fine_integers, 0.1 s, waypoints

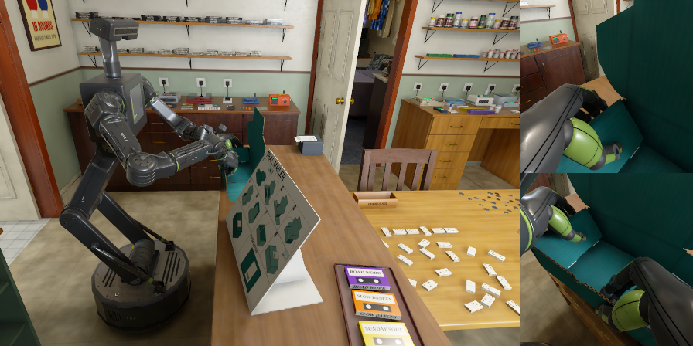R 469 -120 922, -30 43 -85, 90 42 -10, 0, tips 15 38 124, 21 52 125, 5 50 124, -12 44 120, -28 50 109. L 542 32 937, 61 -3 -79, -35 -91 -24, 41, tips 17 -22 124, 21 -82 126, 4 -73 125, -13 -69 122, -28 -71 109. Base. Camera 503 -1401 1538, 9 89 -44, 100 -8 3
46944,-11965,92213,-14326,-21896,-2725,0,1509,3790,12392,2102,5156,12518,491,4986,12359,-1224,4424,12006,-2772,5003,10946,54184,3210,93690,-28014,6375,-9660,4077,1659,-2185,12374,2103,-8191,12568,405,-7332,12516,-1251,-6931,12155,-2761,-7142,10927,0,0,0

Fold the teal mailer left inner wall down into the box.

46833,-11932,91670,-14318,-21889,-2640,81,1223,7049,10792,1890,2839,11224,451,4860,12305,-1096,4178,11919,-2763,5000,10946,53569,3008,92882,-27928,6053,-9350,4383,1547,-1795,12425,2095,-7558,12494,405,-7570,12510,-1252,-7662,12156,-2762,-7822,10928,2,-8,1
